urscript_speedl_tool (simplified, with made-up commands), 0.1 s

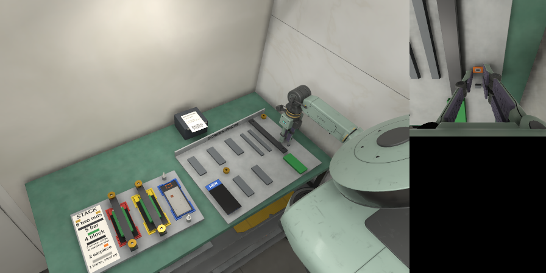R 404 987 925, 0 100 0, 82 0 57, 20. Base. Camera 1021, 3 73 68, 100 -4 0

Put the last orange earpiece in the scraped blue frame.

speedl(in_tool([0.001, 0.000, -0.110, 0.00, 0.00, 0.00]), a=5)
rq_move(216)
set_base([0.000, 0.000, 0.00])
